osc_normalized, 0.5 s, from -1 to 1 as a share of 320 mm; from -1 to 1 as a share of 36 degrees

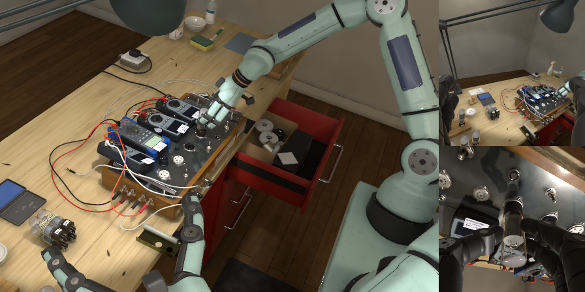R 685 -257 144, 44 20 -87, -37 93 2, 20, tips 0 -21 175, 15 20 177, -15 21 178. L 458 515 546, 77 -62 -13, -58 -77 24, 152, tips 0 92 177, 15 -91 178, -15 -91 178. Camera 257 818 1017, 24 -72 -65, -89 -43 14

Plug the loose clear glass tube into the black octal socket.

[0.001, 0.001, 0.041, 0.000, 0.000, 0.000, 0.93, 0.000, 0.000, 0.000, 0.000, 0.000, 0.000, 0.000, 0.000, 0.000, 0.000, 0.000, 0.000, 0.000, 0.000, 0.000, -1.00, 0.000, 0.000, 0.000, 0.000, 0.000, 0.000, 0.000, 0.000, 0.000]
